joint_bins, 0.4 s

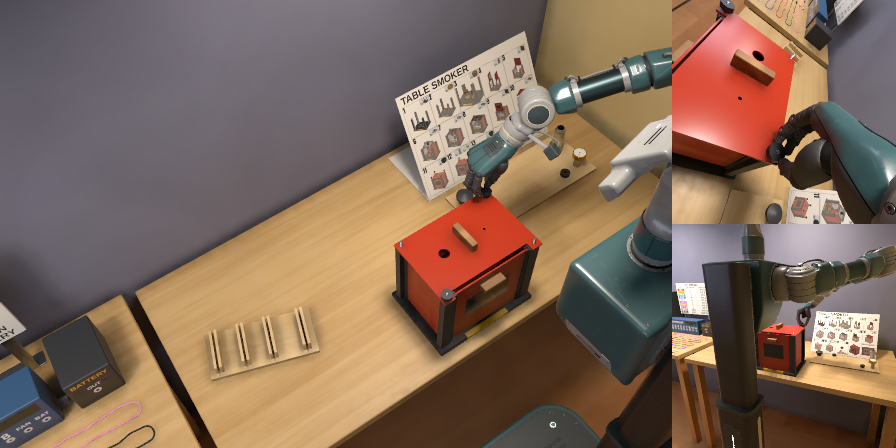R joints 109 48 -121 112 115 -36 -32, 475 -56 250, 0 0 -100, 19 98 0, 8, tips 6 38 122, 24 64 126, 6 58 123, -10 43 56, -22 42 51. Torso joints 785. Base. Camera -213 666 1477, 53 -26 -81, -54 -84 -9

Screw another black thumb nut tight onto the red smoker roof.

140 130 114 149 48 146 251 1 127 130 127 128 126 128 128 126 127 128 128 128 128 128 128 128 128 128 128
